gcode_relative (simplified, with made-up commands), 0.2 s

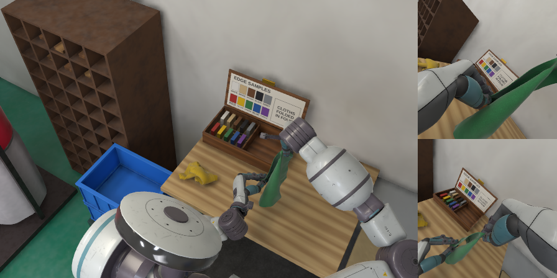R 683 -64 392, 1 0 -100, 97 25 1, 0, tips 20 49 154, 31 61 154, 7 61 154. L 656 -1 203, 87 -41 -27, -44 -89 -8, 0, tips 18 -48 153, 31 -58 154, 5 -61 154. Base. Camera -220 -305 1524, 54 34 -77, 52 -85 -1

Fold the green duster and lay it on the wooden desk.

T1 G91 G1 X-3.0 Y-11.4 Z-2.2
T2 G91 G1 X-3.0 Y1.3 Z5.1 A4.5 B2.4 C-3.8 S0.0
